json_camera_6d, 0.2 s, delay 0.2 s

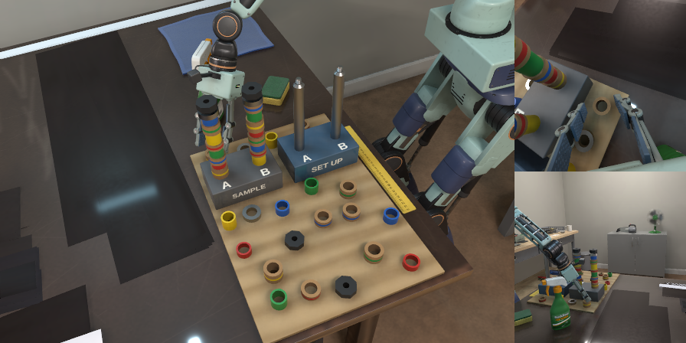R -111 -74 1118, -16 91 38, -86 -32 39, 59. Camera 834, -8 -67 -74
{"arm": {"position": [-0.111, -0.074, 1.118], "rotation": [-0.475, 0.267, -0.839, -0.865, -0.318, 0.388], "gripper": 0.059}}

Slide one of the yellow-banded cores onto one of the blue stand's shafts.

{"arm": {"position": [-0.111, -0.061, 1.131], "rotation": [-0.474, 0.266, -0.839, -0.865, -0.320, 0.387], "gripper": 0.059}}
